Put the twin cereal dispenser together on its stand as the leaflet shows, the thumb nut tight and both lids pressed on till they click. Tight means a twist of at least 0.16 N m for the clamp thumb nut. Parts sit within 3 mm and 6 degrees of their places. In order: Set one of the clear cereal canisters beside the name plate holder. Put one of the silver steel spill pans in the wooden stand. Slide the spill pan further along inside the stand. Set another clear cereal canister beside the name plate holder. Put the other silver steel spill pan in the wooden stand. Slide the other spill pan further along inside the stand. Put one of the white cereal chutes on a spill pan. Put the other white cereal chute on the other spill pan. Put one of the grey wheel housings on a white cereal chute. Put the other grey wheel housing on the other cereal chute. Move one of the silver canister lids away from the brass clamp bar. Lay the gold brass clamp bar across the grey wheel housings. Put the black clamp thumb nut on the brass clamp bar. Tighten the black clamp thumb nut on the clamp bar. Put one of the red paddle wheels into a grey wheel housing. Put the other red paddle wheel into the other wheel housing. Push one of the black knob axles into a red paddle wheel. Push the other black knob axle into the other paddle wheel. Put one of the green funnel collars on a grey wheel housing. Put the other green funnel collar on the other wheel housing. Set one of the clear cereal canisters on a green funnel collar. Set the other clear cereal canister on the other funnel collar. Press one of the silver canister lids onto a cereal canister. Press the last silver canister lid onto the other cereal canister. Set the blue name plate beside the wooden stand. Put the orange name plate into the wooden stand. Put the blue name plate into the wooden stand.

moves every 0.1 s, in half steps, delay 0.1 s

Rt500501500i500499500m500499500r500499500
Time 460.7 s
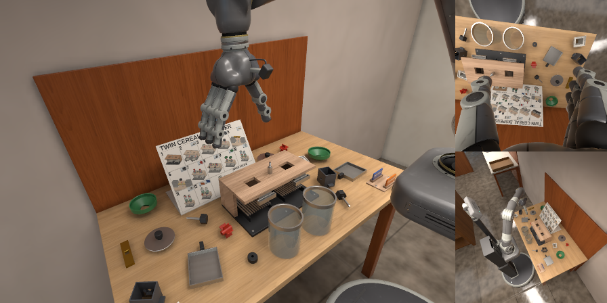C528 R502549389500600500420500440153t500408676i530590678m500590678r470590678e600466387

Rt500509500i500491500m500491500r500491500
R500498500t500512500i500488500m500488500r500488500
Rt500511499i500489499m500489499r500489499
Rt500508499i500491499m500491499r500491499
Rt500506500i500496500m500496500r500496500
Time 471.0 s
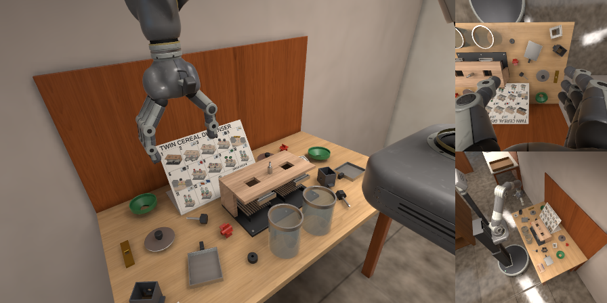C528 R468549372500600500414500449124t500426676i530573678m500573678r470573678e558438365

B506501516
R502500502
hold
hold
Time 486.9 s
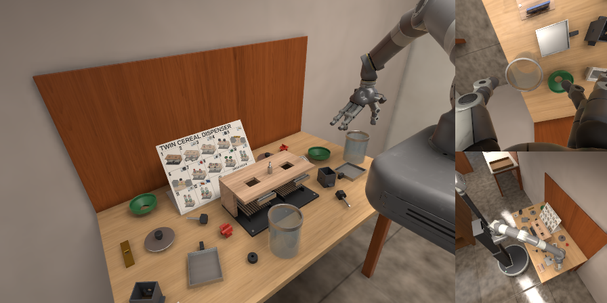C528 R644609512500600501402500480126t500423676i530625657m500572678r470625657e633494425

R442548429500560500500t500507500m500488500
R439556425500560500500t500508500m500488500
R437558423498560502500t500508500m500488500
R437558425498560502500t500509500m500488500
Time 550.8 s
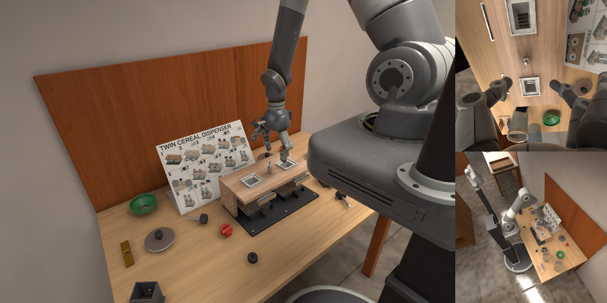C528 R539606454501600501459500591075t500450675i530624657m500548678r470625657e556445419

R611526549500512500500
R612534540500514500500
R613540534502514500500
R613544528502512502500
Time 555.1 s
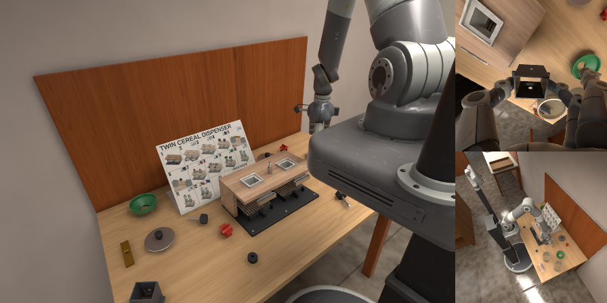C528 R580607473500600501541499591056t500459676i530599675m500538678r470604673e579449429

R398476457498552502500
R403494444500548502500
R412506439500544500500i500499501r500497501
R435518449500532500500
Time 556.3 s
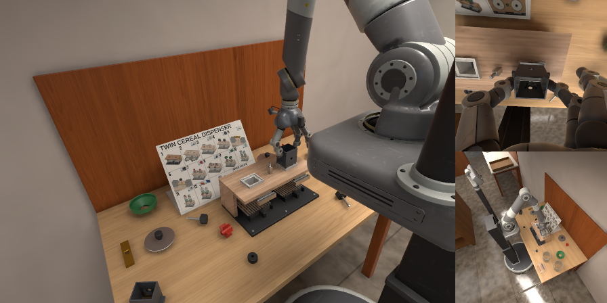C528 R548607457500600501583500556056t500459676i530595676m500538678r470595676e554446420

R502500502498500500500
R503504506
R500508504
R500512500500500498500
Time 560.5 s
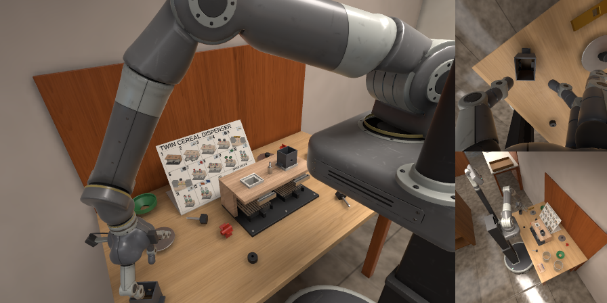C528 R433633345501600501502499600070t500452676i530617664m500545678r470622659e494485348

R490524495498498504500i500505496
Ri500505496
Ri500505496
Ri500504496
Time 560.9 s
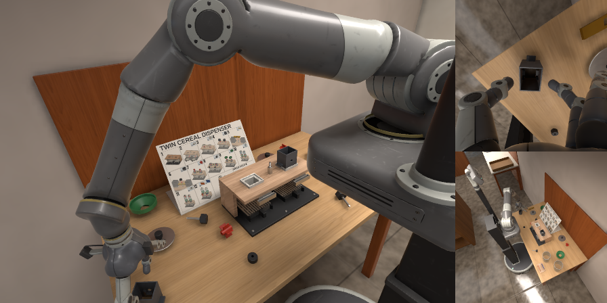C528 R430638343500600501500499600070t500452676i530621660m500546678r470622659e492492346

hold
hold
R502518500r500503498
R504534498500498500500t500505500i500499501m500493500r500501499
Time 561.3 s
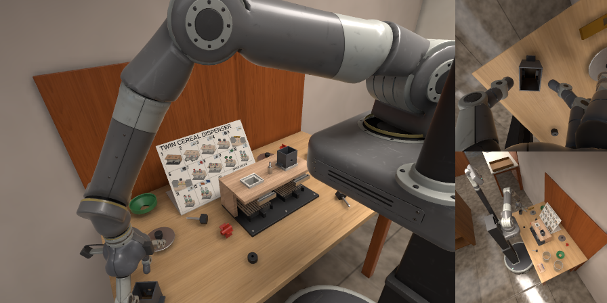C528 R430638343500600501500499600070t500452676i530624657m500546678r470622659e492491346

R504540498t500502500i500501500m500498500r500502498
R502532500t500507500i500498502m500490499r500499501
R502518502t500500501i500500499m500501500r500501499
hold
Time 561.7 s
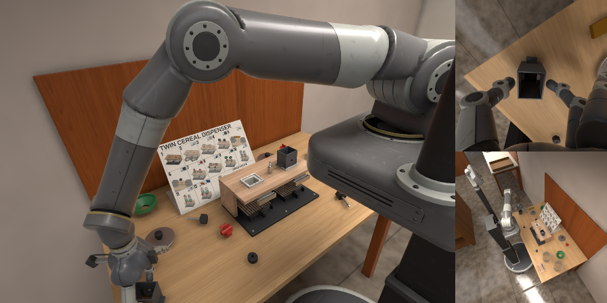C528 R431646343500600501499499600060t500456676i530623659m500539677r470624658e491498346

R500500500t500498500i500504496
Ri500503497
Rt500505499i500505496m500496500
Rt500505500
Rt500505500m500495500
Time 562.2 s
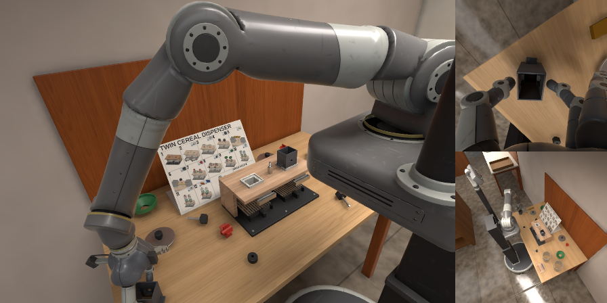C528 R431646343500600501499499600061t500457676i530621661m500541678r470624657e490498346

Rt500505500m500495500
Rt500505500m500495500
Rt500505500m500495500
Rt500505500m500495500
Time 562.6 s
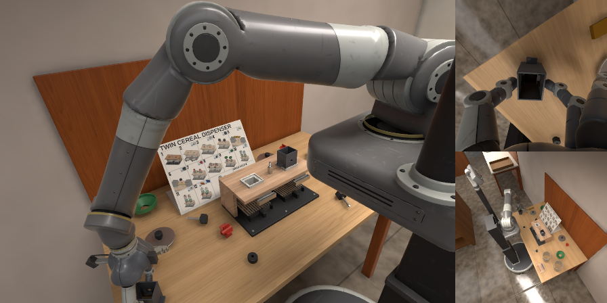C528 R431646343500600501499499600050t500462676i530623658m500535678r470624657e490498346

Rt500502499
Rt500509498i500499501m500486497r500495504
Rt500515496i500495504m500477493r500493506
R502496500t500517495i500491507m500474491r500492506
R502472504500498500500t500519495i500492507m500473491r500492506
R509446513500496500500i500492506r500492506
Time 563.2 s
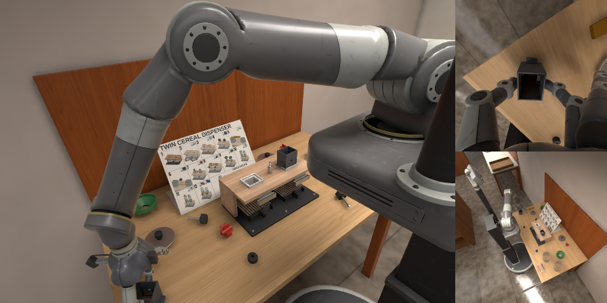C528 R431646343500600501499499600045t500464676i530618663m500533678r470618662e490498346

R531430537500490500500i500492505r500492505
R556430561500486500500i500492505r500492505
R569432578500484498500i500492505r500492505
R573438582500484498500i500492505r500492505
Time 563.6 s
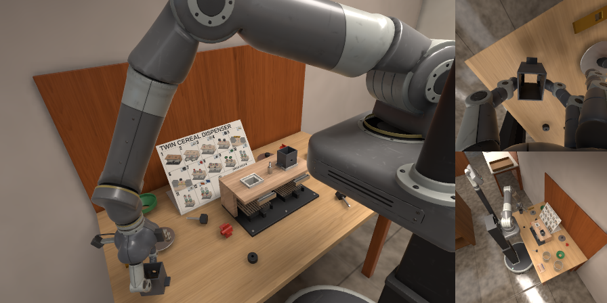C528 R437633351499600501492499600045t500465675i530608670m500533678r470608669e495482352

R576444584500484498500r500492505
R578446586500484498500r500492504
R578450588500484498500
R578456590500484498500e548444572
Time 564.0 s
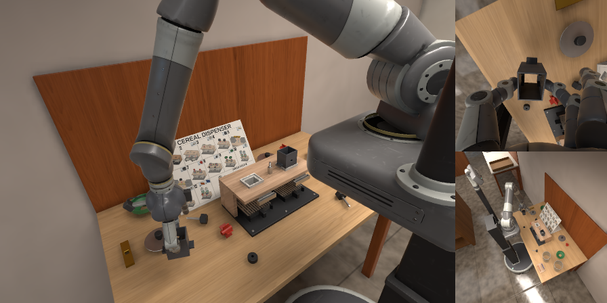C528 R454620369499600500480499598045t500465675i530600674m500533678r470599675e504465365

R580460589500484498500r500498501e550450572
R582464591500484498500e554456566
R582468591500484498500e554462564
R582472591500486498500e556466563
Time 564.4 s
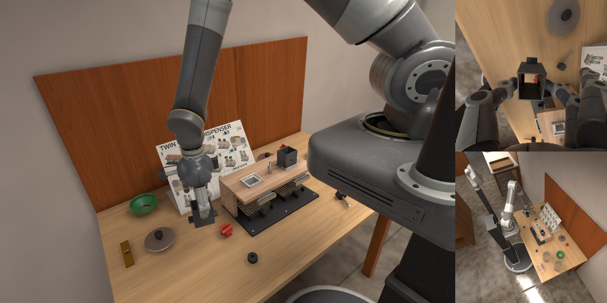C528 R469611387499600500469499595045t500465675i530600675m500533678r470596676e515453380

R580476591500486498500e558472561
R582480591500484498500e560478561
R582482593502484498500e561480559
R582484593502486498500e561484557
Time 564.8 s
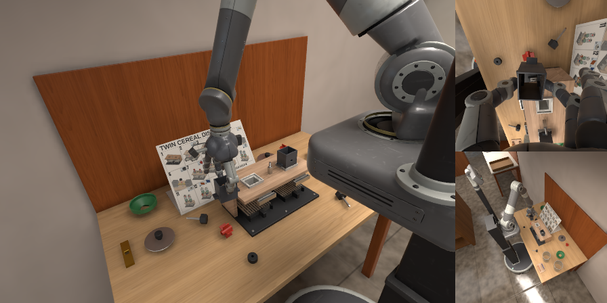C528 R488606407499600500457499590045t500465675i530600675m500533678r470595676e529446395

R582488591500486500500e561488555
R573492582500486500500e555494549
R549512556500492498500e526508540
R522528526500496498500
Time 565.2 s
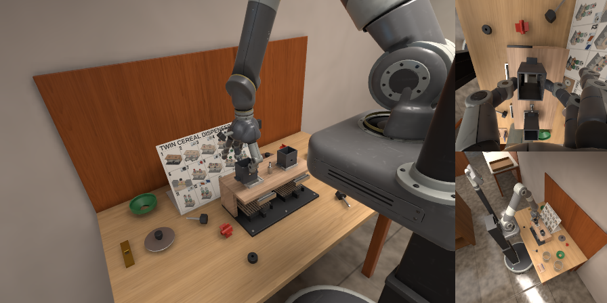C528 R508602429499600500446499584045t500465675i530600675m500533678r470595676e543443407

R505524508
hold
R502498500
hold
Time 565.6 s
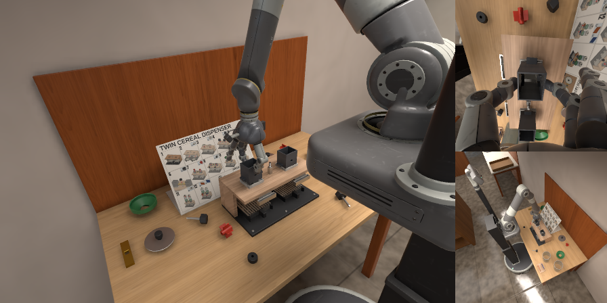C528 R511607433500600500444500583045t500465675i530600675m500533678r470595676e542446412

hold
hold
hold
R500502500
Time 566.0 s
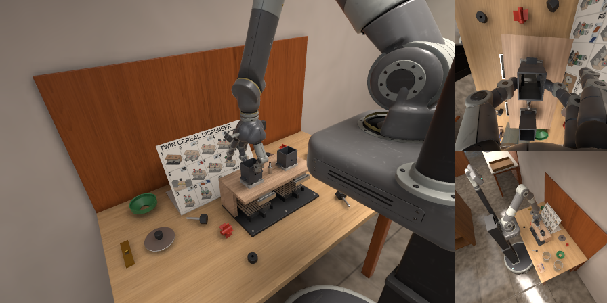C528 R511607433500600500444500583045t500465675i530600675m500533678r470595676e542446411

R500504498502500502500
R500508498
R500512500500500500500
R500514500
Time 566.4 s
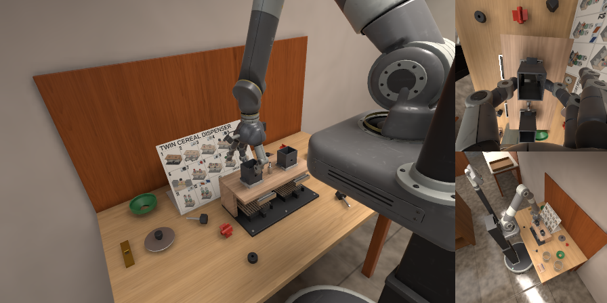C528 R511608433499600501444498583045t500465675i530600675m500533678r470595676e541446411

R500512500
R500506500
hold
hold
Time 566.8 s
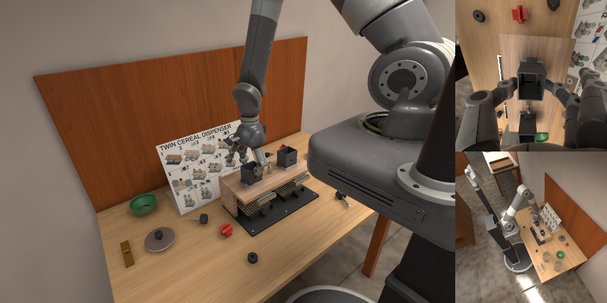C528 R511610433499600501444499583045t500465675i530600675m500533678r470595676e540448412

R500502500t500513497m500479494
Rt500505499m500493498
Rt500499500m500501500
Rt500498500m500502500
R500500500t500497500m500502500
R500494500t500496500m500503500
R500472500t500494500i500512493m500505500r500514492
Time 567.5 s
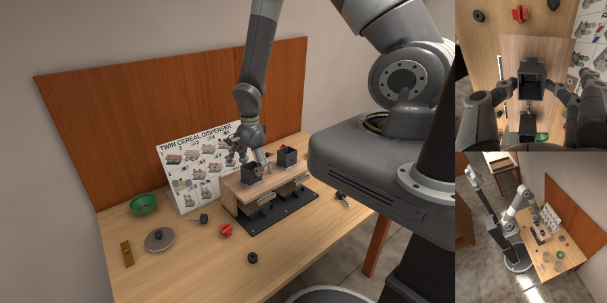C528 R511610433499600501444499583049t500463676i530600675m500535678r470595676e540448412

R496450498t500496500i500514491m500504500r500519489
R471442488i500512492r500520488
R440450477i500513490r500517488
R411480466i500514489r500511491
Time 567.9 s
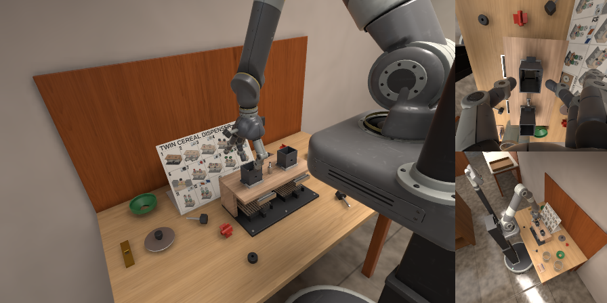C528 R510602432499600501444498583058t500458675i530611668m500540678r470609669e544442407

R392510459502500500500r500507494
R388528458i500505496r500504497
R390534457i500502498
R394540459500498502500i500501499
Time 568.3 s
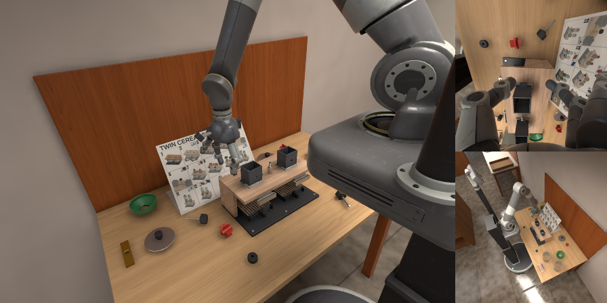C528 R486601423499600502444498583059t500458675i530624658m500540678r470624658e532446401

R396548459i500502498
R398554461i500503497
R400558461
R402562462502500504500
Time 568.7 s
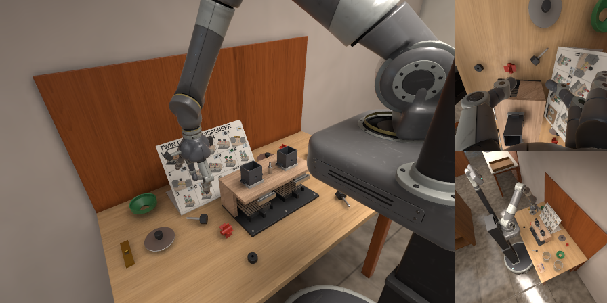C528 R463611414500600502444498583059t500458675i530622659m500540678r470625657e515460397

R405566464
R407568466i500504496
R409570466
R411570468502498504500
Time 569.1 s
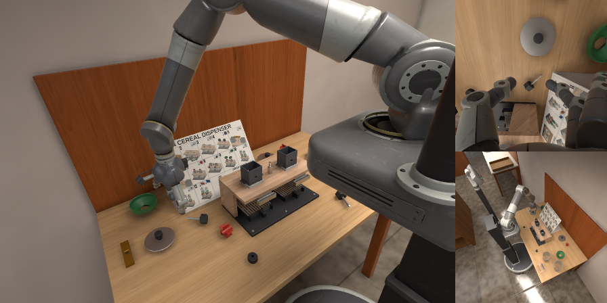C528 R441626406499600502444498583059t500458675i530622659m500540678r470624657e500478392

R419566471
R446556481
R473544492
R492524501
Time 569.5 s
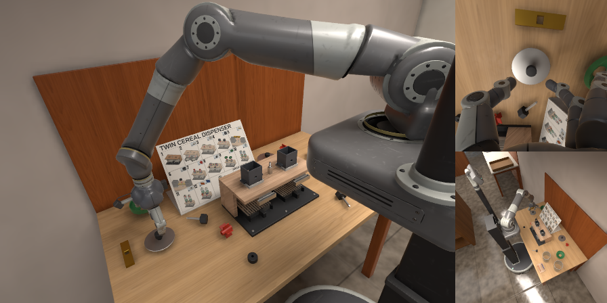C528 R424640399499600503443497582059t500458675i530622659m500540678r470624657e491498386

R498506502
hold
hold
hold
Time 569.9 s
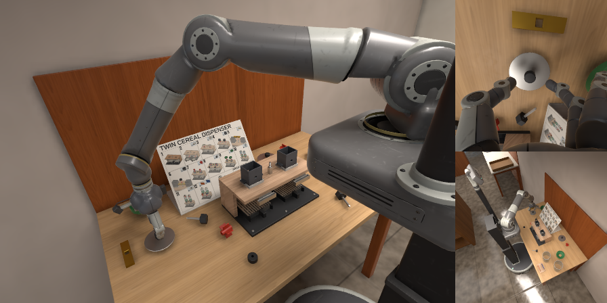C528 R423643399498600503443496582059t500458675i530622659m500540678r470624657e491501386

hold
R500500502
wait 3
Rt500508500i500503498m500492500
Rt500502500i500502498m500497500
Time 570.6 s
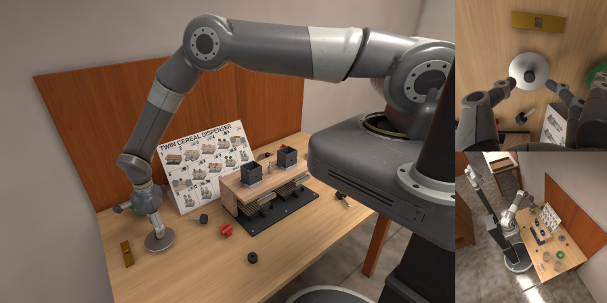C528 R423643399497600503443496582059t500458675i530622659m500540678r470624657e491501386

Rt500508499i500499501m500488498r500497502
Rt500504500i500501499m500496500r500500499
Rm500496501r500501499
Rt500500501m500500501
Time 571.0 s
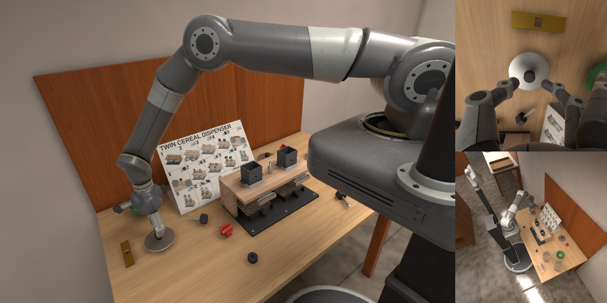C528 R423643399498600503443496582043t500465675i530623658m500531677r470623658e491501386

Rt500507499i500499500m500489498r500497503
Rt500503500i500503497m500499500r500500501
R502510500t500506499i500503498m500492498r500499501
R502528498500500498500t500499501i500505496m500505501r500502498
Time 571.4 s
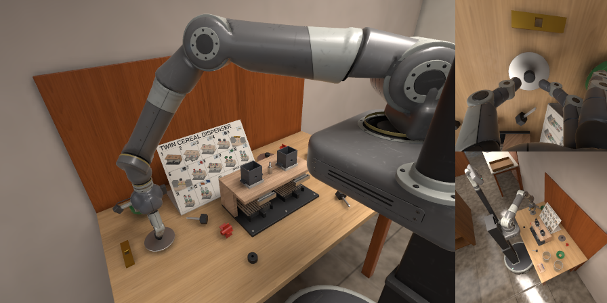C528 R423644399497600503443496582035t500468675i530620661m500526677r470624658e491501386

R502538498i500504496
R500538500r500503497
R502528500t500499500r500504496
hold
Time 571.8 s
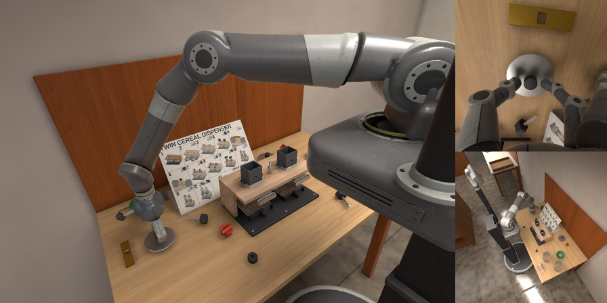C528 R423651399499600503443497582038t500468676i530624658m500529678r470622660e489508386

hold
hold
hold
Rt500505500m500495500r500503497
hold
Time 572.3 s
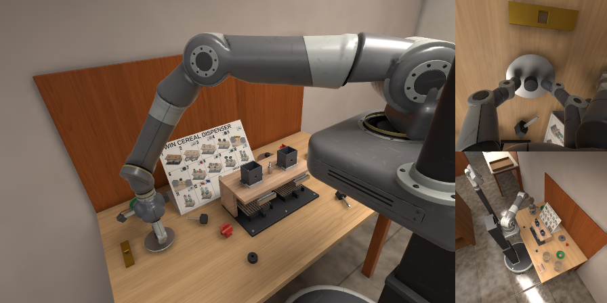C528 R424652399498600503443496582040t500468676i530625657m500530678r470622659e489509386

Rt500505500
Rt500505500m500495500r500503497
Rt500505500
Rt500505500m500496500
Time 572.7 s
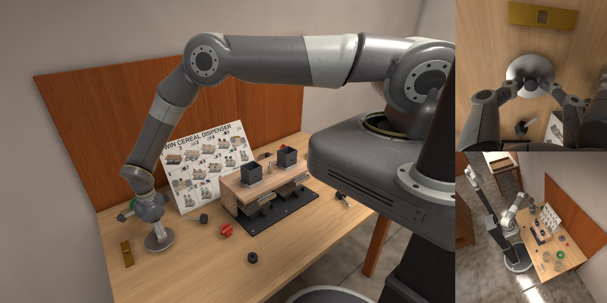C528 R424652399498600503443496582027t500474676i530625657m500524678r470621660e489509386

Rt500499500m500495500
Rt500509497i500497503m500485495r500502498
Rt500520492i500493506m500470486r500499501
Rt500530486i500493506m500459477r500495504
R504490498i500492506m500461478r500493505
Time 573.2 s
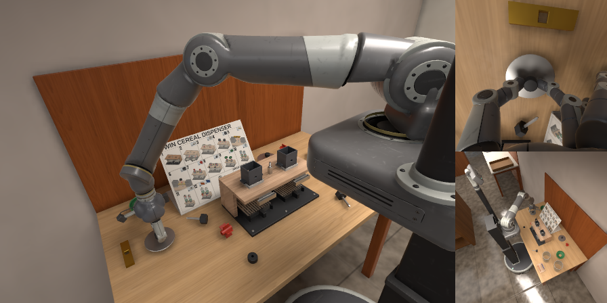C528 R424652399498600503443496582021t500476675i530620661m500520677r470619662e489509386

R511474493t500529487i500492506m500459478r500492506
R529468483i500492506r500492505
R551474467i500492505r500492505
R551490465i500492505r500494504e507458489
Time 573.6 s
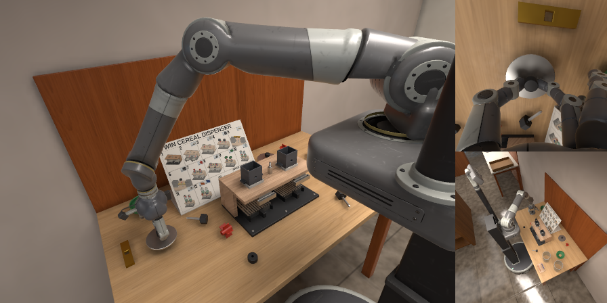C528 R427648397498600503443496582021t500477675i530612667m500520677r470611668e490503385

R534510477i500492505r500493504
R517520490i500492505
Ri500493504r500497502
Rr500497501
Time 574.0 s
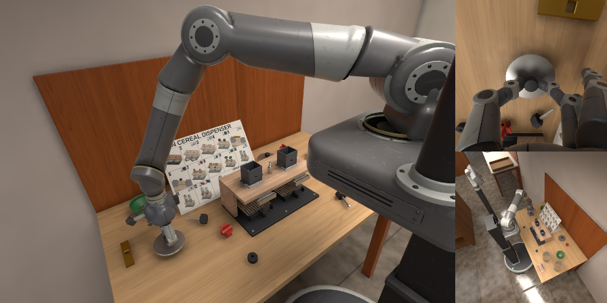C528 R435649392498600503443496582020t500477675i530601674m500520677r470601674e491498383

hold
hold
R500500500i500498500r500497501
Rr500496502
Ri500498501
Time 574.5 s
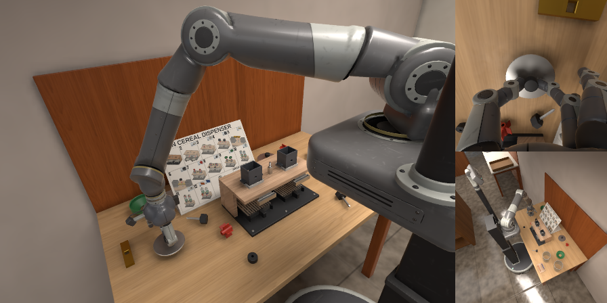C528 R435649392498600503443496582020t500477675i530597675m500520677r470598675e491498383

hold
R500502500
R500508500
R500514500
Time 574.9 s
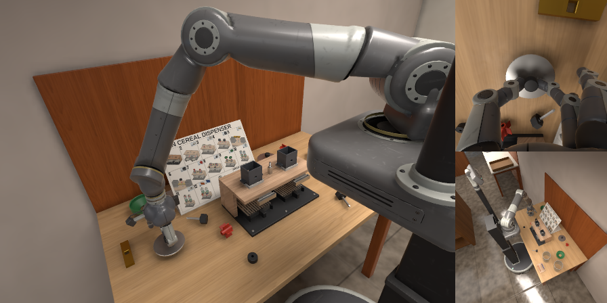C528 R435650392498600503443496582020t500477675i530596676m500520677r470595676e491498383

R500514500
R500508500
hold
hold
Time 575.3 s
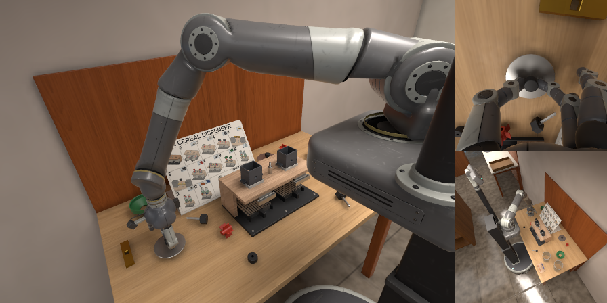C528 R435652392498600503443496582020t500477675i530596676m500520677r470595677e490501383

R500502500t500521492i500499500m500468485
Rt500507498i500499500m500488496
Rt500499500i500501500m500501500
Rt500498500i500501500m500502500
R502500500t500497500m500503500
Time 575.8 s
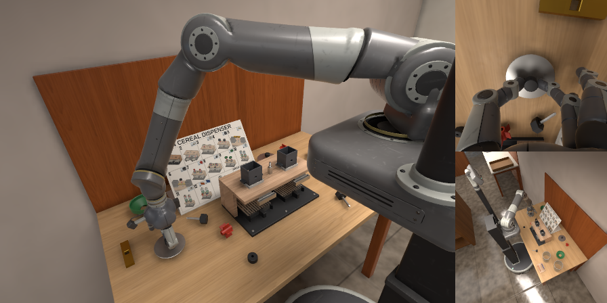C528 R435652392498600503443496582023t500475675i530595676m500522678r470595677e490501383

R502496500t500496500m500503500
R500480500t500493500i500514492m500507500r500515492
R498464502t500495500i500521487r500520488
R498458502i500520487r500521487
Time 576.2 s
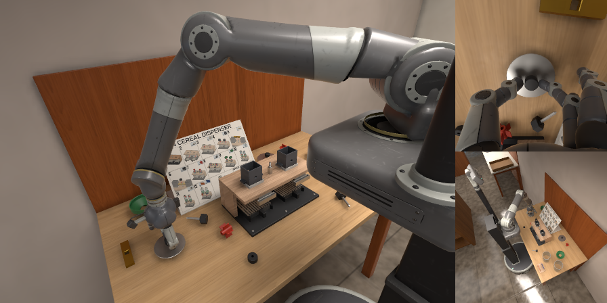C528 R435651392498600503443496582032t500471676i530599675m500526678r470598675e490499383

R502466500i500514489r500515489
R500480500i500510492r500510492
Rr500506494
Ri500504497r500504496
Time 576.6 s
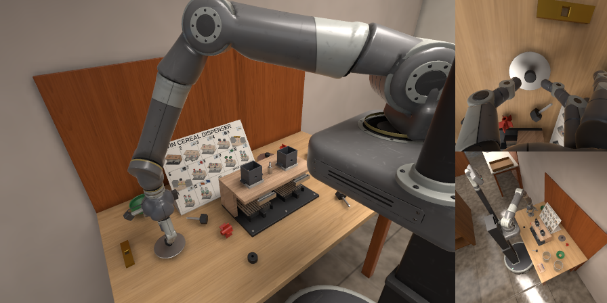C528 R435644392498600503443496582039t500468676i530619662m500530678r470619662e492493383

hold
Rt500499500
Rt500491504m500509503
Rt500471507m500528506r500501500
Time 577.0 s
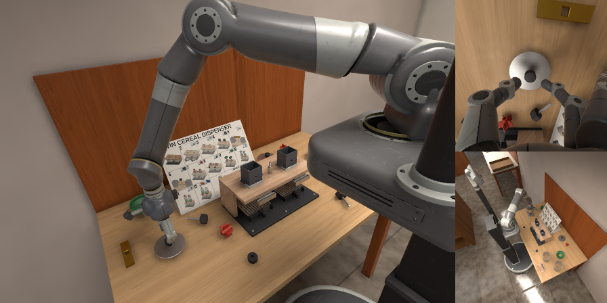C528 R435644392498600503443496582040t500468676i530625657m500531678r470624657e492493383

Rt500452504m500547503
Rt500450497m500547497
Rm500533494
Rt500480494
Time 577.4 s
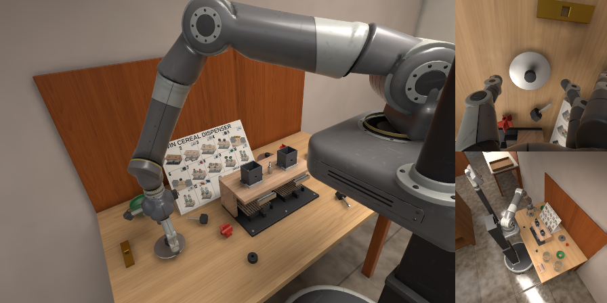C528 R434644392498600503443496582136t500421681i530625657m500580681r470625657e492493383

Rt500490496
hold
Rt500498499 B501500500
Rm500501500 B510500500
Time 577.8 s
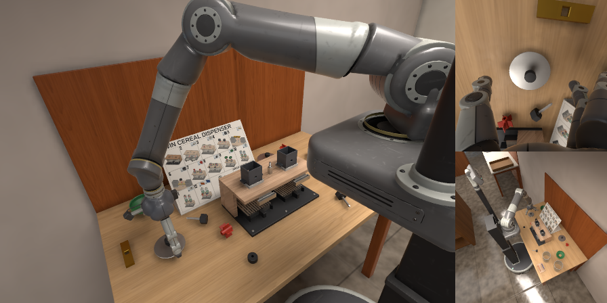C528 R434644392498600503443496582153t500408676i530625657m500590678r470625657e492493383

B524500500
B535500500
B536500500
B527500500
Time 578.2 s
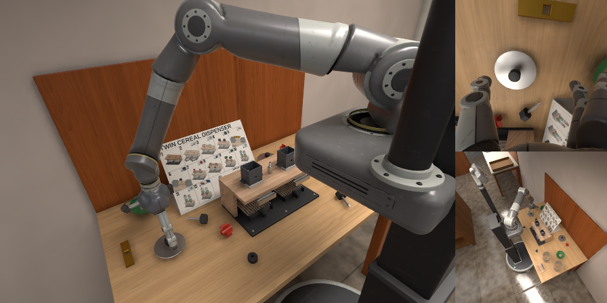C528 R428644402498600503443496582153t500407676i530624657m500591678r470625657e487493391

hold
hold
hold
hold
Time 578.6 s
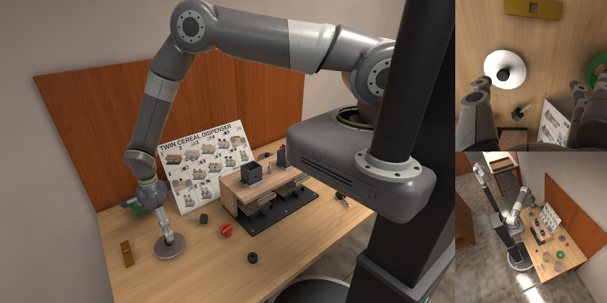C528 R426643405498600503443497582153t500407676i530624657m500591678r470625657e483494397

hold
hold
hold
hold
